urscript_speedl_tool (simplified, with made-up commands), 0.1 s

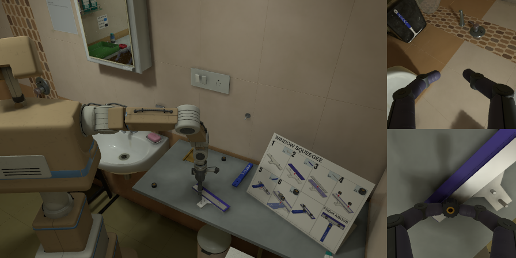R 25 1054 1003, 0 100 0, -3 0 -100, 19, tips 0 -20 129, 0 16 130. L -900 805 1311, -12 51 85, -48 -78 40, 35, tips 0 26 146, 0 -25 146. Base. Camera 1076, 0 57 82, 100 1 0

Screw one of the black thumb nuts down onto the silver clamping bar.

right: speedl(in_tool([0.000, 0.000, 0.000, 0.00, 0.00, 2.06]), a=5)
right: rq_move(246)
right: set_thumb([0.000, 0.000, 0.000])
right: set_index([0.000, 0.010, 0.012])
left: speedl(in_tool([-0.001, -0.001, -0.004, 0.00, 0.00, 0.00]), a=5)
left: rq_move(184)
left: set_thumb([0.000, 0.000, 0.000])
left: set_index([0.000, 0.000, 0.000])
set_base([0.000, 0.000, 0.00])
